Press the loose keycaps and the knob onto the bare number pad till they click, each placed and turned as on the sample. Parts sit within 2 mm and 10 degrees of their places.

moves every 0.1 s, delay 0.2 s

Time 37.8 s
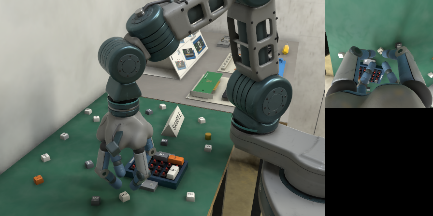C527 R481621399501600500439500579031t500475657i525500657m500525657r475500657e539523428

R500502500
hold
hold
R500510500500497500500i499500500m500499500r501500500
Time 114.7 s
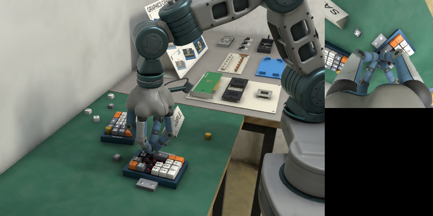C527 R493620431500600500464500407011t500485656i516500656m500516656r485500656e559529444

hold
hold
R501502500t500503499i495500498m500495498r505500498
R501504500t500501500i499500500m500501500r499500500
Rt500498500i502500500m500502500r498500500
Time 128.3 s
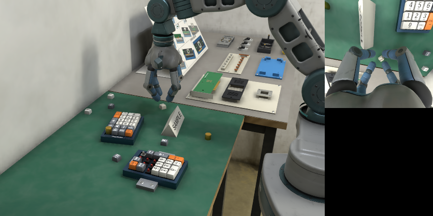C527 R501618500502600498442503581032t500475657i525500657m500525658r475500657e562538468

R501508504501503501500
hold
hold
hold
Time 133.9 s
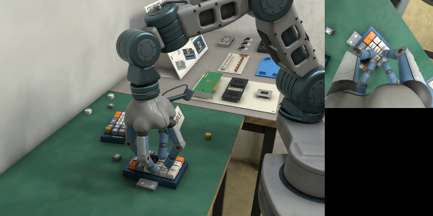C527 R497620414515599494464500407033t500474657i525500657m500526657r474500657e551533441

R497511501r497500501
R499510501r494500503
R501508500r490500505
Rr487500506
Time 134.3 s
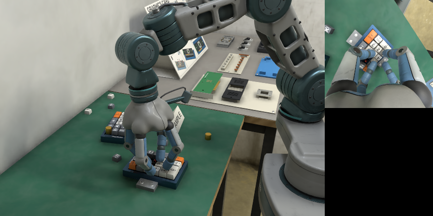C527 R496622415515599494464499407033t500474657i527500657m500526657r481500654e550534441

Rr486500507
R502505500i499500500m500499500r488500506
R500499504t500503499i494500498m500495498r495500503
R497492511t500506498i490500496m500490496r501500500
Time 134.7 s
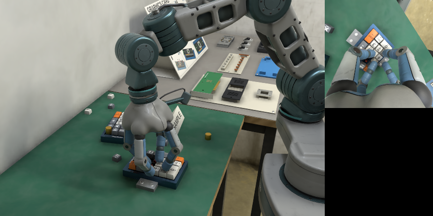C527 R495622415514599494464499407033t500474657i527500657m500526657r481500653e550534440

R490488525500500500500t500507497i488500495m500488495r505500498
R485488537501499501500t500498501i503500501m500503501r496500502e499502512
R481493548501499502500i507500503m500507503e497506515
R479498554501499502500e493509516
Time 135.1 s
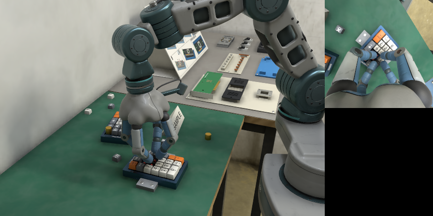C527 R493618422514599494464500407018t500480655i517500654m500517654r482500654e550534443

R478500557501499502500e490509518
R477500557501499503500e489509519
R476500556502499503500e487513518
R477499556502499503500e485513518
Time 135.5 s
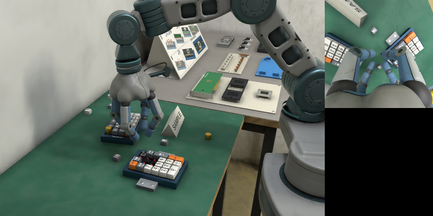C527 R484617445512599495466499406031t500475657i525500657m500525657r475500657e547537450

R478500557502499504500e483515520
R476501557502499504500
R477501557502499503500
R477501555502499503500
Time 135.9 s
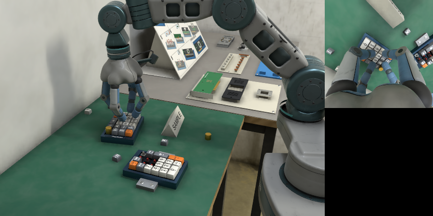C527 R473617470508600497467499406032t500475657i525500657m500525657r474500657e540543459

R477501552502499504500
R480502548502499504500
R483507540502499503500e481519514
R486512530502499503500
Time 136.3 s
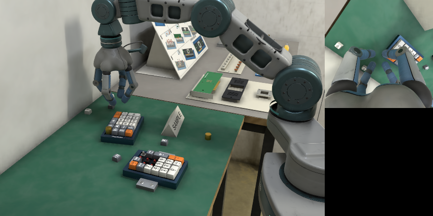C527 R464617494504600498469499405032t500475657i525500657m500525657r474500657e530550469

R491514518
R495512509
R498508503
hold
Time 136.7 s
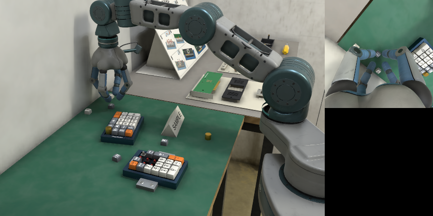C527 R459622505501600500470500405032t500475657i525500657m500525657r474500657e524557474

hold
hold
R499510499i499500500m500499500r501500500
R498519499500501501500t500503499i495500498m500495498r505500498
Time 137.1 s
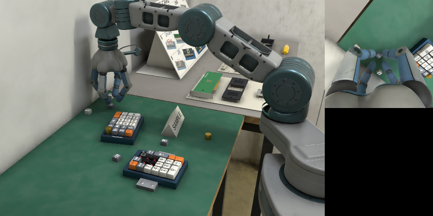C527 R459624506500600500470500405032t500475657i525500657m500525657r474500657e524558475

R499517500t500504500i496500500m500496500r504500500
R500508500t500509500i496500500m500496500r504500500
R500502500500500500500t500503501i497500501
Rt500504501i496500501m500497501r503500501
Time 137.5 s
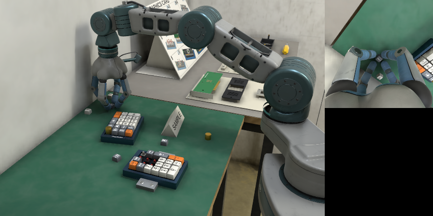C527 R458630506500600500469500405025t500477657i522500657m500522657r478500657e524559475

R500500500t500503500i496500500m500496500r504500500
Ri496500500m500496500r504500500
Rt500503499i497500499m500497499r503500499
Rt500505498i492500497m500493497r507500497
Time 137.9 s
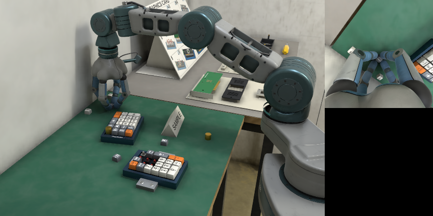C527 R458630506500600500469500405016t500483658i518500657m500518657r481500657e524559475

Rt500508496i489500494m500489494r510500494
Ri489500494m500489494r511500494
R500498500i490500495m500490495r509500496
R501491498500498500500r509500496
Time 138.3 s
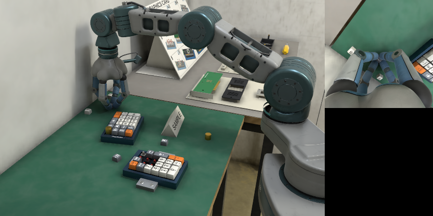C527 R458630506500600500469500405012t500485657i515500657m500516656r484500656e524559475

R502482495500496500500
R505475486500491500500
R508472476500485500500e515484488
R514479462500480500500e521482483
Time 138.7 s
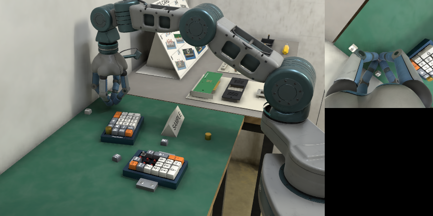C527 R459625504500600500473500404011t500486657i515500656m500516656r484500656e524557474

R518489452500477499500e526481477
R520496447500475499500e527482475
R519499445499474499500
R520500446499474499500
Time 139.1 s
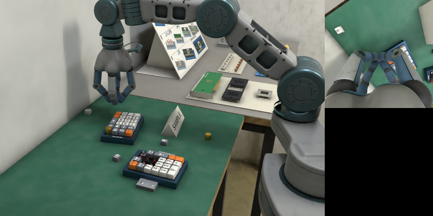C527 R465617487500600501504501400011t500486657i515500656m500516656r484500656e533550467

R520500446499475500500
R520500445499475500500
R519500446500474499500
R519500446500474499500e517490478
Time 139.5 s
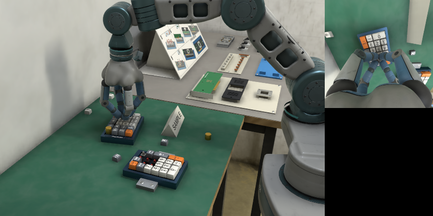C527 R473617466500600501537501407011t500486657i515500656m500516656r484500656e544542456

R519500447499475500500e517493480
R519500450499475500500e515493482
R517501454499475499500e511493485
R514503461500477499500e507496486
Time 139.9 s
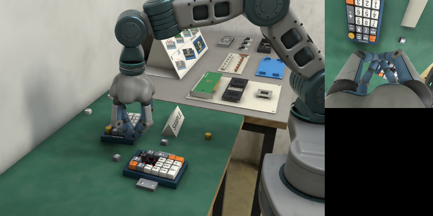C527 R483617440499600500573501431011t500486657i515500656m500516656r484500656e552537446

R511505469500480500500
R508507479499485500500
R505507487499490499500
R502505494
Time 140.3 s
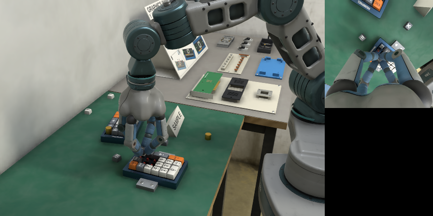C527 R488619425499600501591501458011t500486657i515500656m500516656r484500656e556535440

R500502498500499500500
hold
hold
R500501501t500505498i493500497m500493497r507500497
R500503501t500502499i498500499m500497499r502500499
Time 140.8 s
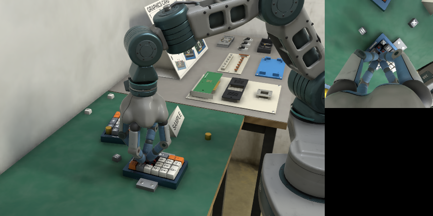C527 R489621422500600500593500464011t500486657i515500656m500516656r484500656e556535439

Rt500499500i501500500m500501500r499500500
Rt500497500i503500500m500503500r497500500
R500499500t500496500i504500500m500504500r496500500
R501497499500500499500t500500499i500500499m500500499r500500499
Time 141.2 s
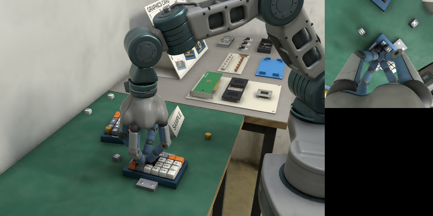C527 R489621422500600500593500464014t500484657i516500657m500517657r483500657e556535439

R505495497498500496500t500493500i507500500m500507500r493500500
R509493496496500492500t500492501i507500501r494500501
R511496497496500489500t500492501i508500501r493500501
R509500497496500489500m500504501r496500501
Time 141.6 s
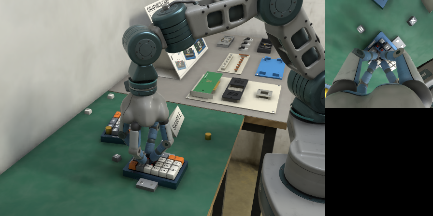C527 R490620422502600499593497464019t500482656i519500656m500520656r481500656e556535440

R506503498
R502503500
R500504500
R498506501
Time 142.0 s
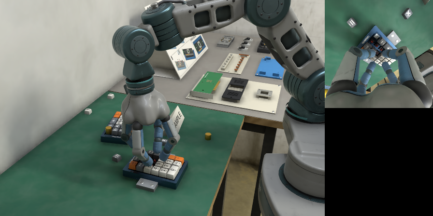C527 R494620420515599494592484464033t500474657i526500657m500526657r474500657e551536442

R497508501
R498511501500500499500t500498501
R499510501t500495502
hold
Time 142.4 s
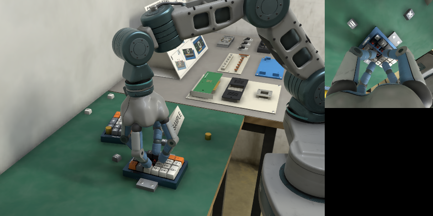C527 R493621421515599494592484464029t500478655i526500657m500526657r474500657e550537442

Rt500491504
Rt500489505
R501506501t500495504i495500500m500495500r505500500
R498500504t500497503
R494493510t500499503i495500500m500495500r501500500
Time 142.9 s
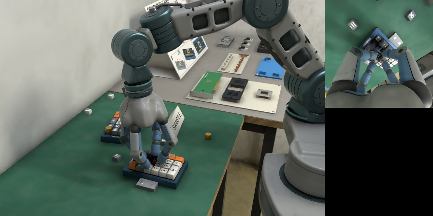C527 R493622421514599494592484464028t500480654i526500657m500526657r474500657e550537442

R485488522t500501502i495500500m500495500r500500499
R477488532t500504500i495500500m500495500
R470494541501501501500t500505500i495500500m500495500
R466498547502503503500t500505500i495500500m500495500
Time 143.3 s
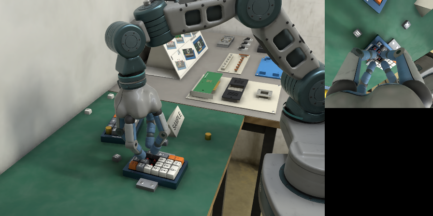C527 R488618427516599494592483464022t500479658i520500657m500520658r475500658e547538444

R465499549504508508500t500505500i495500500m500495500
R464500549506512514500t500505500i495500500m500495500
R466500549508517519500t500505500i495500500m500495500e510515502
R466500549508520523500t500505500i495500500m500495500e515510503
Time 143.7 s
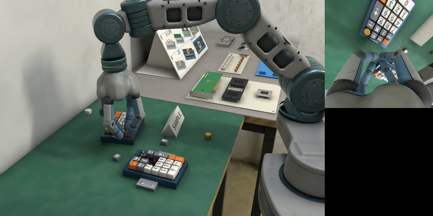C527 R475617445510599496590489459012t500484658i515500658m500515658r474500657e540542451

R466500549508521526500t500505500i495500500m500495500e518506503
R467500549506521527500t500506500i494500500m500494500e515506506
R469500546504521527500t500504498i494500497m500495497r504500498e516508506
R471502542502520528500t500505497i492500496m500492496r507500498
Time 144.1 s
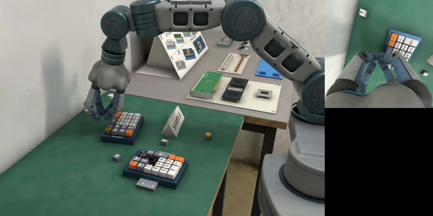C527 R458617469476597509571524434003t500489658i512500659m500511659r474500657e544547453

R475503534500517527500t500504498i494500498m500495498r504500500
R481507527499515524500t500504499r502500501
R487509519499511519500r502500501
R492510510500506513500r503500501
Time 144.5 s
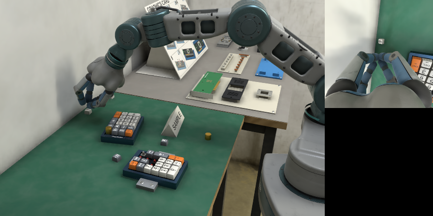C527 R445618486446582520537545419001t500490658i512500659m500510659r478500656e549551457

R497506504500503507500r504500500
Ri495500497r504500500
Rr505500500
Rt500503498m500496498r505500500
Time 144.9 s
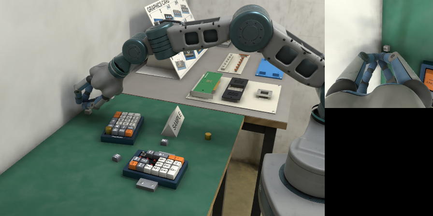C527 R442621491436573525522549416001t500490659i512500660m500510659r481500657e551555457

R500501500r505500500
R498507507i495500498r505500500
R497512514r506500500
R497511514t500503499r506500499
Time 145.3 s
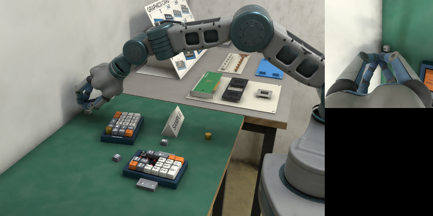C527 R442621491436572525522549416001t500490659i512500660m500510659r486500658e551555457

R499506509r507500499
R500505504t500503498i494500497m500494497r505500498e500506502
R500505502t500505497i491500495m500491496r508500496e499507501
R504505501
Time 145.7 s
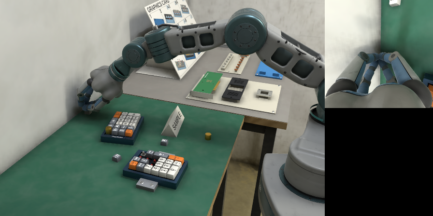C527 R441625496436572525522549416001t500490659i512500660m500510659r487500659e549558460

R508504502m500492496
R515504505i493500496
R521504507t500504497
R526504509m500493496
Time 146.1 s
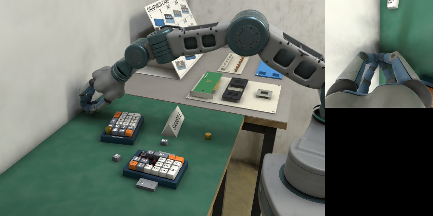C527 R443626496435572525522549416001t500490658i511500659m500510659r488500659e551558460

R528503510
R526503509t500504498i494500497
R523503508e514489502
R518503506t500503498m500494496e509489503
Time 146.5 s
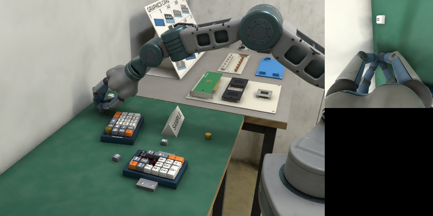C527 R453626500435572525522549416001t500490658i511500658m500510659r488500659e558555460

R513503505e506490503
R507501502
R503498500t500503498i495500497m500494497r506500497
R501494500t500498499i501500498m500500498r501500498
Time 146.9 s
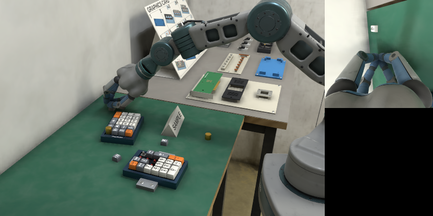C527 R459626502435572525522549416002t500490657i511500658m500510658r488500658e563551461

R500491500t500488500i511500499m500511499r492500499
R499493500498501498500t500482500i517500499m500518499r487500499
R499497500496503497500m500516500r487500500
R499499500492507494500t500492500m500510500r491500500
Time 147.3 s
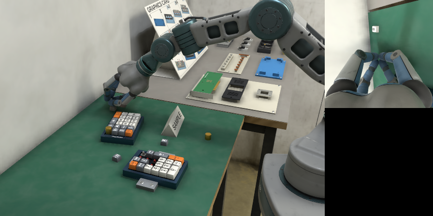C527 R460623502436573525522548415012t500483657i516500657m500515657r485500658e564549461

R499498501487511489500i503500500m500503500
R497498500483516485500t500501500
R496499501481520481500i499500500
R497500501481522479500m500499500
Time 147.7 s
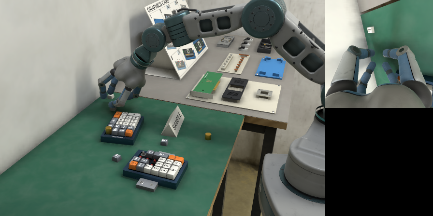C527 R460623502448583520516533407036t500472657i528500657m500527657r474500658e560548463

R497501500483523479500t500501500i499500500
R497501500486522479500i499500500
R497500500489520481500
R498501500493515485500t500501500i499500500m500499500
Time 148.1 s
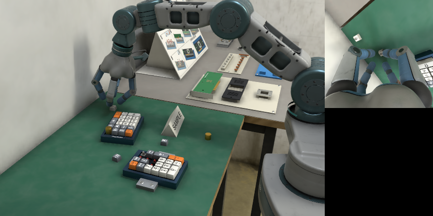C527 R460623502480598508489506401034t500473657i527500657m500527657r474500657e542551470

R500501500496509490500
R500501500498505495500r501500500
hold
R500500500500500500500
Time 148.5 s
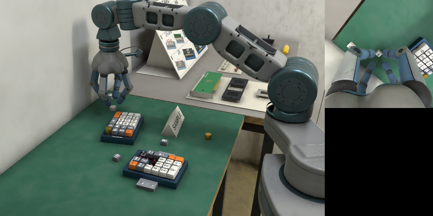C527 R460623502500600500471500404033t500474657i526500657m500526657r474500657e527556473

hold
hold
R501511501
R503520502t500503499i495500498m500495498r505500498
R502517501t500504500i496500500m500496500r505500500
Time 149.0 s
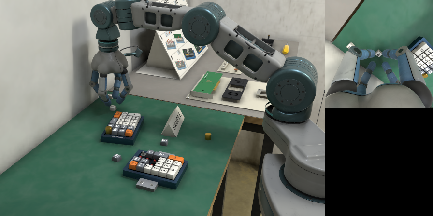C527 R460623502500600500470500404032t500474657i526500657m500526657r475500657e526557473

R501508500t500510500i490500500m500491500
Rt500503501m500498501r503500501
Rt500504501i496500501m500496501r504500501
Rt500503500i497500500m500496500r505500500
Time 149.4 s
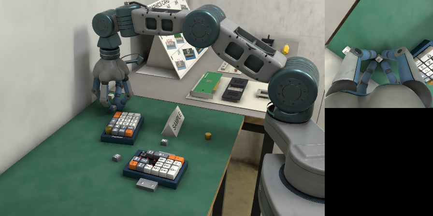C527 R460630503500600500470500404024t500479657i522500657m500521657r479500657e526558474

Rt500503498i497500498m500496498r504500498
Rt500507497i491500496m500491496r508500496
Rt500507497i489500495m500489495r510500495
Rt500507497i489500495m500489495r510500495
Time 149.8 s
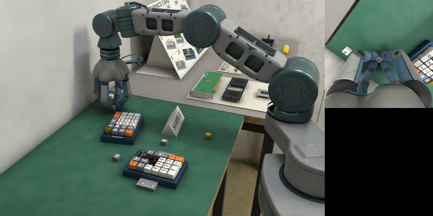C527 R460630503500600500470500404015t500483657i516500657m500517657r483500658e526558474

Rr510500495
R500499500
R501490498
R502480494
